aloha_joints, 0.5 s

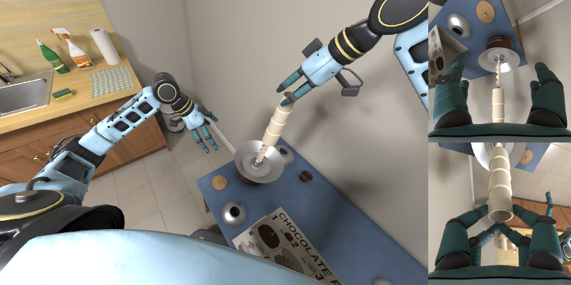R joints 84 35 -54 96 89 -96 -91, 516 -85 1257, 22 40 -89, -86 50 1, 31, tips 19 -22 130, 19 25 131, -19 4 129, -19 -5 130. L joints 41 47 -35 117 80 -86 -114, 452 118 1092, 13 -51 -85, 97 25 0, 112, tips 18 66 131, 19 -66 131, -19 -66 131, -19 66 131. Torso joints 807. Base. Camera 126 19 1498, 57 15 -80, 26 -97 0
[0.715, 0.824, -0.619, 2.050, 1.398, -1.500, -1.983, 1.00, 0.018, 0.066, 0.131, 0.019, -0.066, 0.131, -0.019, -0.066, 0.131, -0.019, 0.066, 0.131, 1.473, 0.619, -0.938, 1.681, 1.560, -1.679, -1.580, 0.28, 0.019, -0.022, 0.130, 0.019, 0.025, 0.131, -0.019, 0.004, 0.129, -0.019, -0.005, 0.130, 0.807, 0.000, 0.000, 0.000]

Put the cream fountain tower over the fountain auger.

[0.715, 0.825, -0.618, 2.050, 1.398, -1.500, -1.983, 1.00, 0.018, 0.066, 0.131, 0.019, -0.066, 0.131, -0.019, -0.066, 0.131, -0.019, 0.066, 0.131, 1.267, 0.702, -0.996, 1.808, 1.442, -1.512, -1.602, 0.14, 0.019, 0.009, 0.114, 0.020, -0.023, 0.099, -0.019, -0.034, 0.094, -0.019, 0.034, 0.094, 0.807, 0.000, 0.000, 0.000]
